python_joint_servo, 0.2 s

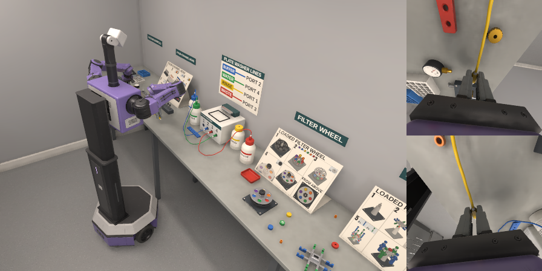R joints 100 5 67 95 68 108 -24, 387 -9 55, -8 -36 -93, 97 -25 1, 14. L joints 105 65 51 66 62 76 -121, 548 624 55, 10 36 -93, -97 25 0, 14. Torso joints 779. Base. Camera -774 -1404 1108, 64 52 -56, 66 -75 5
right.servo_j([1.742, 0.084, 1.174, 1.665, 1.179, 1.885, -0.420])
right.gripper.move(0.014)
left.servo_j([1.836, 1.136, 0.895, 1.159, 1.081, 1.334, -2.105])
left.gripper.move(0.014)
torso.move(0.779)
base.move(0.000, 0.000, 0.000)

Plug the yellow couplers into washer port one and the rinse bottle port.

right.servo_j([1.855, 0.132, 1.269, 1.709, 1.237, 1.948, -0.450])
right.gripper.move(0.000)
left.servo_j([2.032, 1.176, 0.865, 1.240, 1.011, 1.518, -2.233])
left.gripper.move(0.000)
